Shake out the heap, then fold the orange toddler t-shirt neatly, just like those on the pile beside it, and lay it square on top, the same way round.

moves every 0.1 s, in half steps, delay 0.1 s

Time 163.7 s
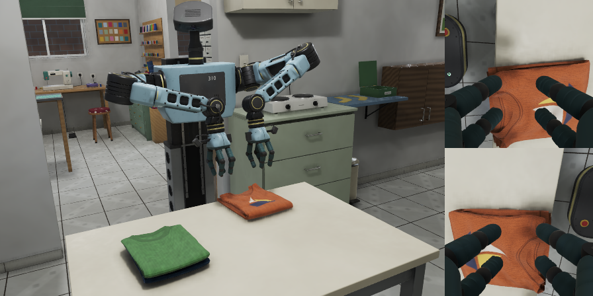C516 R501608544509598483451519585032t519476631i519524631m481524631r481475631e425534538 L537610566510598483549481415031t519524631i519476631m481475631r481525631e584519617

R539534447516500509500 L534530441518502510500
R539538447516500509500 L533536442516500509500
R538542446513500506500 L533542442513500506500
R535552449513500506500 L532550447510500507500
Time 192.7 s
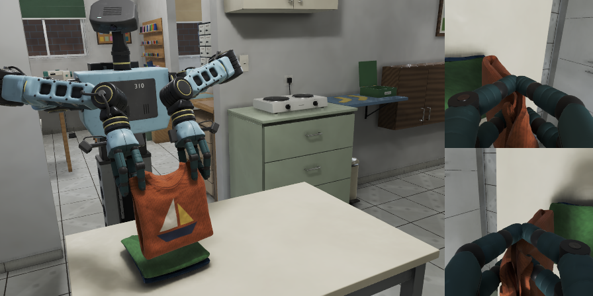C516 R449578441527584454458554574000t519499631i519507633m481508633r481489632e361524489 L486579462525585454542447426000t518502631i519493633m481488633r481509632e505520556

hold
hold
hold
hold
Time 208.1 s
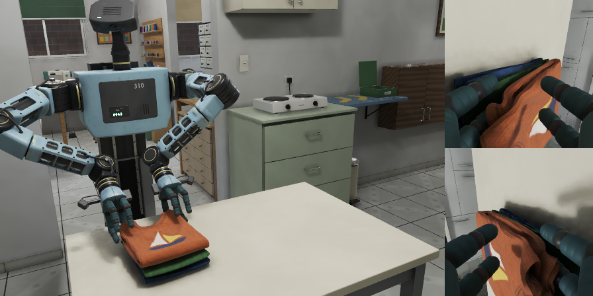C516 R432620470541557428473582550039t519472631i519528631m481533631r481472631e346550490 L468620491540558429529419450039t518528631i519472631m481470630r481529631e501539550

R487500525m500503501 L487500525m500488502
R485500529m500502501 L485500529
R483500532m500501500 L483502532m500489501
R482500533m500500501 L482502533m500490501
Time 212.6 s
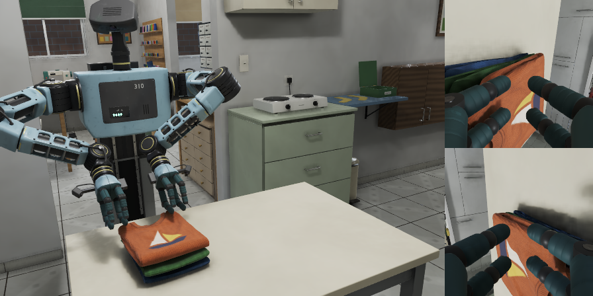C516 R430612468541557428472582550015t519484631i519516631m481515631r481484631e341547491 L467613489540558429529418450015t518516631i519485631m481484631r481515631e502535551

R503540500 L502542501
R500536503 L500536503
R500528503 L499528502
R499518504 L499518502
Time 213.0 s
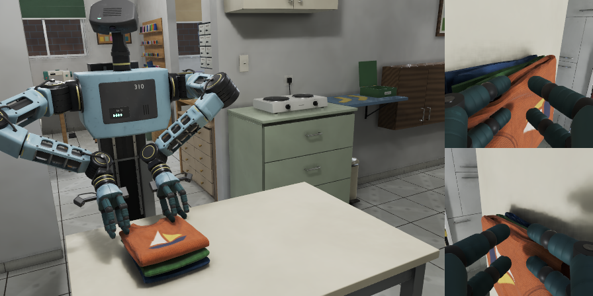C516 R430618468541557428472582550015t519484631i519516631m481515631r481484631e343550491 L467619489540558429529418450015t518516631i519485631m481485631r481515631e501539550

hold
hold
Rm500502501 Lm500496501
hold
Lm500494502
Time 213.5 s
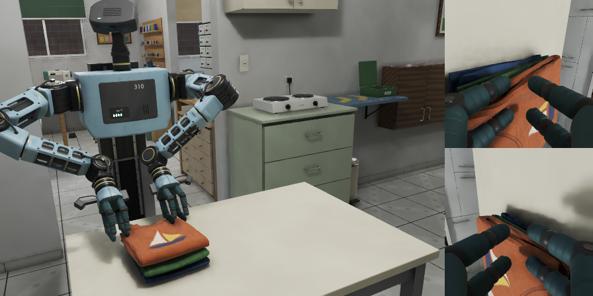C516 R430619468541557428472582550015t519484631i519516631m481515631r481484631e343551491 L467620489540558428529418450015t518516631i519485631m481487630r481515631e500540550

R500502500 L502502501
R500506500m500503501 L502506501m500493502
R500510500 L502510501m500493502
R502512501 L502514501m500492502
R502512501m500504501 L502514501m500491503
R502510501 L502512501m500489503
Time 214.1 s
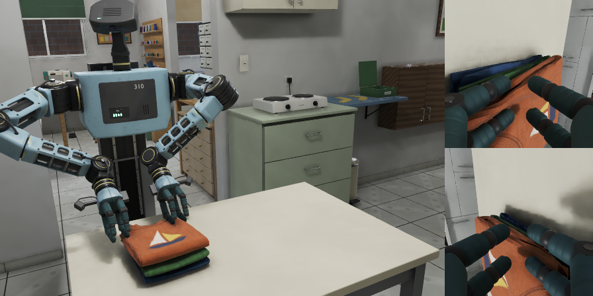C516 R430621468541557428472582550015t519484631i519516631m481513630r481484631e344552491 L467621489540558428529418450015t518516631i519485631m481489629r481515631e500541549

R500504500m500507502 L503506500m500486504
R501496498m500509503 L503498500m500484504
R501486498m500510503 L503488500m500482505
R503472500m500511503 L503474500m500481505
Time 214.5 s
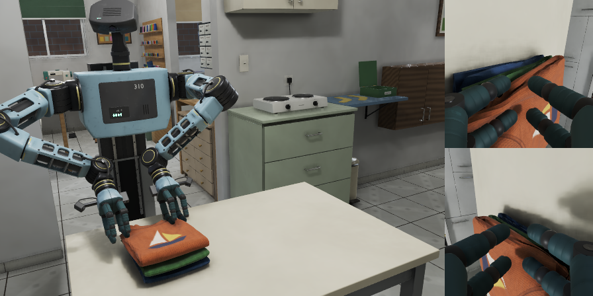C516 R430621468541557429472582550015t519484631i519516631m481512630r481484631e343552491 L467621489539558428529418450015t518516631i519485631m481490629r481515631e501541550

R502458501m500510502e494472498 L502460501m500482505e504468505
R500448503m500508502e491470499 L500450503m500485504
R500448503 L500450503
R499464504m500497499 L499462504m500495501
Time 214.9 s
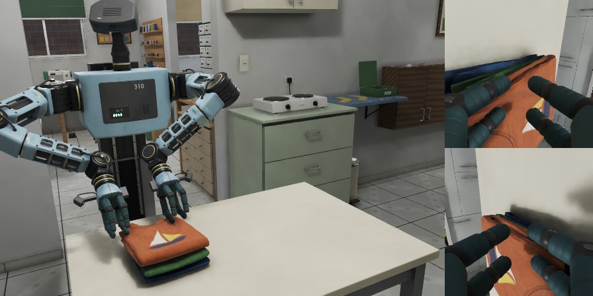C516 R430615468541557429472582550015t519484631i519516631m481522632r481484631e342548491 L467615489540558429529418450015t518516631i519485631m481474634r481515631e502536550

Rm500494498 Lm500506498
Lm500511497
R500496500m500496499 Lm500511497
hold
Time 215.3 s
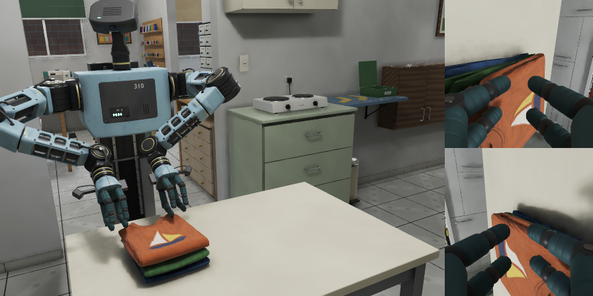C516 R430612468541557428472582550015t519484631i519516631m481518631r481484631e341547491 L467612489540558429529418450015t518516631i519485631m481479632r481515631e502534551

Rt500497500i500503500m500501500r500497500 Lt500503500i500496500m500501499r500504500
R498494506t500485500i500515500m500514500r500485500 L499494504t500515500i500485500m500487499r500515500
R496488509502500501500t500474500i500526500m500526500r500474500 L499488509502500501500t500526500i500473500m500475500r500527500
R491480513503500502500t500477500i500524500m500524500r500476500 L497480515503500502500t500523500m500477500
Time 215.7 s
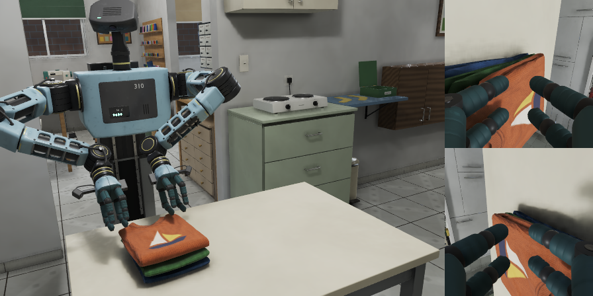C516 R430611468541557428472582550031t519476631i519523631m481523631r481477631e341546491 L467612489540558429529418450031t518524631i519477631m481477631r481523631e502534551

R486472517505500503500 L494472523505500503500
R482468522505500503500 L492468529505500503500i500493500
R480466525505500503500 L493468531505500503500
R481468528507500505500 L492470533508500503500
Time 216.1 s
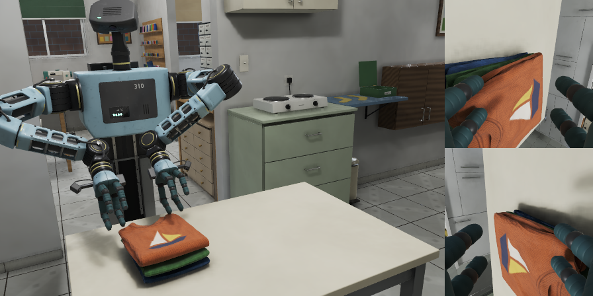C516 R428607470540559430471581552069t519457631i519542631m481542631r481458631e337544492 L466608493539560430530420448069t518543631i519458631m481458631r481542631e504531553

R479472530509500504500 L490472535509500504500
R478474531509500504500 L489474536509500504500
R476476532508500506500 L488474538508500506500
R474478533508500506500 L487478540508500506500e508480510
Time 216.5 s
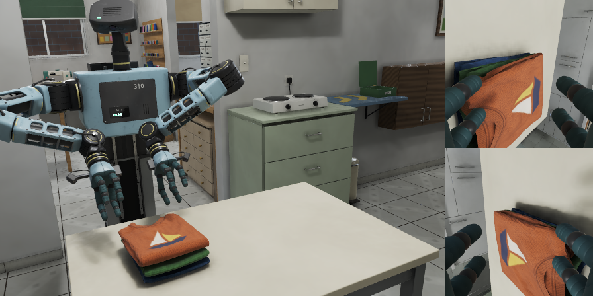C516 R424603475539563433469578555070t519457631i519543631m481543631r481457631e333541493 L465603498537564433531423444070t518543631i519457631m481457631r481543631e506528555

R474480533510500507500 L487480542510500507500
R478484531508500506500 L488484538509500504500
R482488526507500505500 L490488532508500503500
R488494521505500503500 L494492523
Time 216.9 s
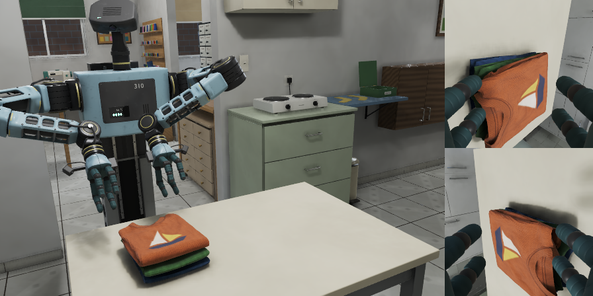C516 R420600480537568436467574559070t519457631i519543631m481543631r481457631e330540495 L463600504535568436534427440070t518543631i519457631m481457631r481543631e508525556

hold
L500498507502500501500
hold
hold
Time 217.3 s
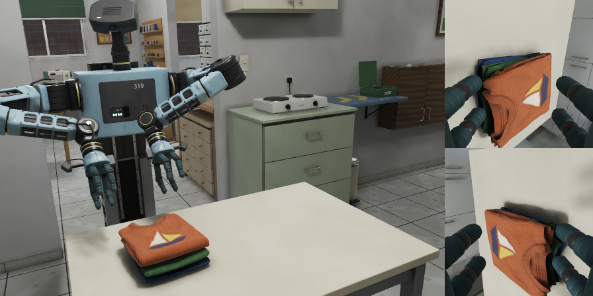C516 R419599481536569437466572560070t519457631i519543631m481543631r481457631e329539495 L462600506535570437534428439070t518543631i519457631m481457631r481543631e508525556

hold
B495500500
B483500500
B467500500
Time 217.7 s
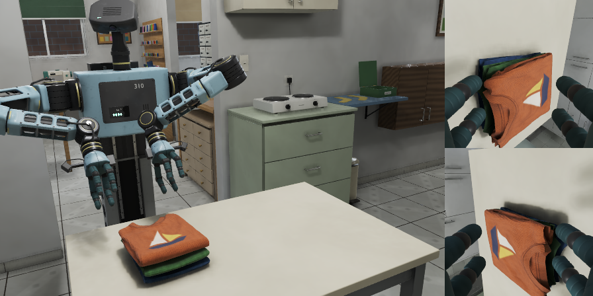C516 R419600482536569437466572560070t519457631i519543631m481543631r481457631e328539498 L462600506534570438534429439070t518543631i519457631m481457631r481543631e507525559

B454500500
B444500500
B439500500
B440500500
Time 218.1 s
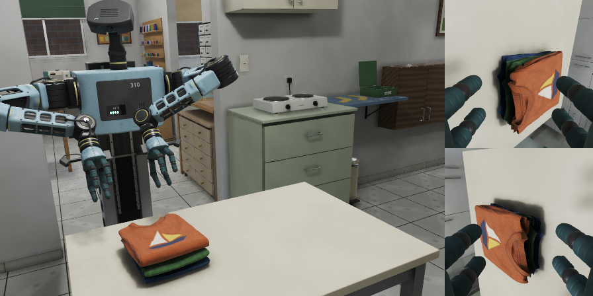C516 R409599500536569437466572560070t519457631i519543631m481543631r481457631e318539517 L452599525534570437534428439070t518543631i519457631m481457631r481543631e497524578

B446500500
B455500500
B468500500
B484500500
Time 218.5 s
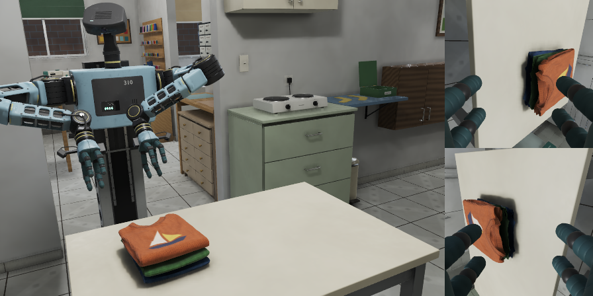C516 R400599519536569437466573560070t519457631i519543631m481543631r481457631e310539534 L443600544535570437534428439070t518543631i519457631m481457631r481543631e488525595

hold
hold
hold
hold
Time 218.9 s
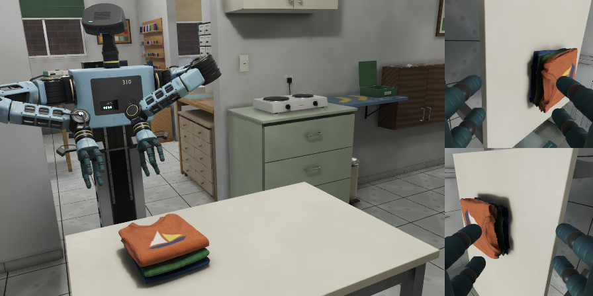C516 R399600520536569437466572560070t519457631i519543631m481543631r481457631e310539535 L442600545534570438534429439070t518543631i519457631m481457631r481543631e488525596

hold
hold
hold
hold
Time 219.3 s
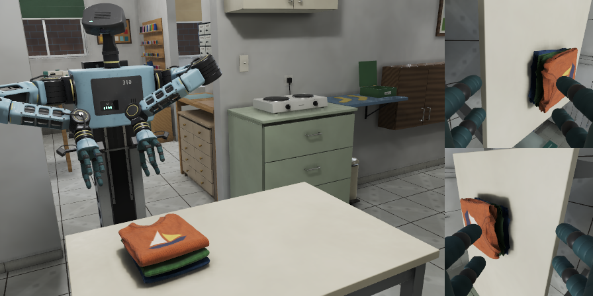C516 R399599521536569437466572560070t519457631i519543631m481543631r481457631e309539535 L442600546534570437534428439070t518543631i519457631m481457631r481543631e488525596

hold
hold
L499498504
hold
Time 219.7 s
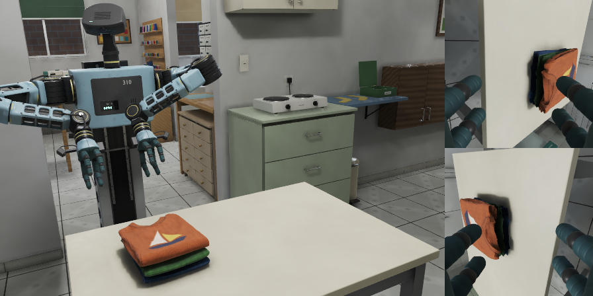C516 R399599521536569437466572560070t519457631i519543631m481543631r481457631e309539535 L442600545534570437534429439070t518543631i519457631m481457631r481543631e488525596

hold
hold
hold
hold
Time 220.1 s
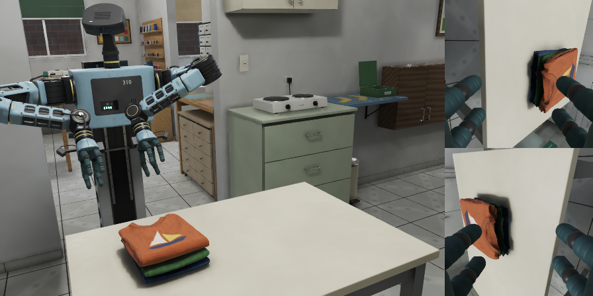C516 R399599521536569437466572560070t519457631i519543631m481543631r481457631e309539535 L442600545534570437534428439070t518543631i519457631m481457631r481543631e488525596

hold
hold
hold
hold
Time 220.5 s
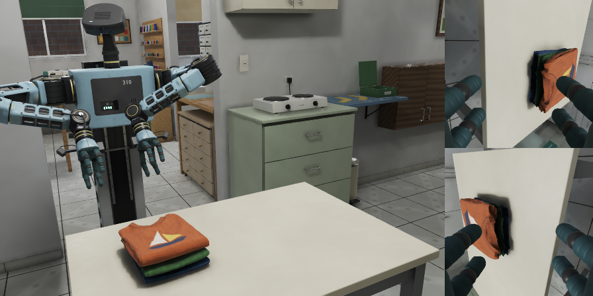C516 R399599521536569437466572560070t519457631i519543631m481543631r481457631e309539535 L442600545534570437534428439070t518543631i519457631m481457631r481543631e488525596

done
